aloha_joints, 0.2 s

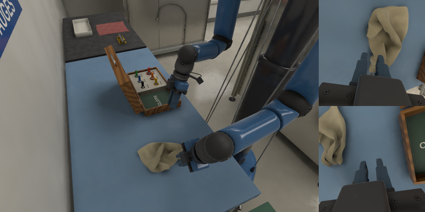R joints -21 -16 122 -2 -87 33, 387 -105 133, 32 9 -94, -19 -97 -15, 20. L joints 2 2 93 27 -88 -10, 483 126 84, 14 -45 -88, -18 -89 42, 20. Torso joints 803. Base. Camera 716 393 691, -34 -64 -69, -88 48 -1
[0.029, 0.043, 1.627, 0.470, -1.533, -0.167, 0.21, -0.369, -0.273, 2.135, -0.033, -1.526, 0.582, 0.21, 0.803, 0.000, 0.000, 0.000]

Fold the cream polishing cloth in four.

[0.110, 0.165, 1.365, 0.606, -1.508, -0.282, 0.21, -0.508, -0.255, 2.051, -0.032, -1.438, 0.770, 0.21, 0.803, 0.000, 0.000, 0.000]
